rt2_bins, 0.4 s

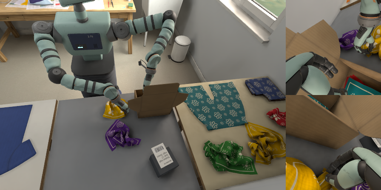R 460 205 803, 0 0 -100, 62 78 0, 0, tips 13 36 102, 18 47 104, 4 48 104. L 405 350 952, 0 0 -100, -94 34 0, 35, tips 13 -16 104, 18 -63 105, 3 -63 105. Base. Camera 988 191 1704, -58 14 -80, 16 99 6

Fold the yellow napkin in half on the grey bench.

0 132 114 163 128 128 128 255 128 128 128 128 128 128 128 128 128 128 128 128 128 128 128 145 128 128 128 128 128 128 128 128 128 128 128 128
